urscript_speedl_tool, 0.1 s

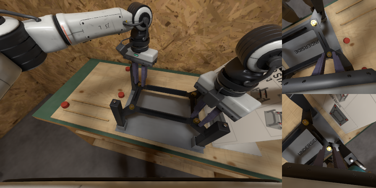R 209 344 171, 0 100 0, 45 0 -89, 27. L -5 344 363, 0 100 0, -86 0 51, 27. Base. Head 0 50. Camera 504, 0 77 64, 100 0 0

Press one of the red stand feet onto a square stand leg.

speedl(in_tool([0.020, 0.003, -0.235, 0.09, 0.04, -0.17]), a=5) # right
rq_move(201) # right
speedl(in_tool([0.017, 0.100, -0.208, 0.02, -0.01, -1.57]), a=5) # left
rq_move(143) # left
set_base([0.000, 0.000, 0.00])
set_head([0.00, 0.00])
